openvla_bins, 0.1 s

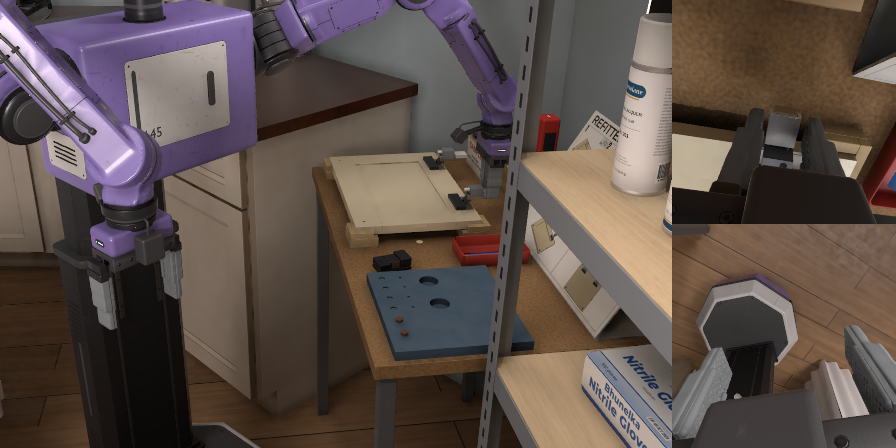R -262 105 1071, -1 90 44, -68 32 -66, 94. L 336 -77 1740, -1 90 44, 14 44 -89, 33. Base. Camera 1548, 1 -90 -44

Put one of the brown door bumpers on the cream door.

128 128 128 128 128 128 255 128 127 128 128 128 128 89 128 128 128
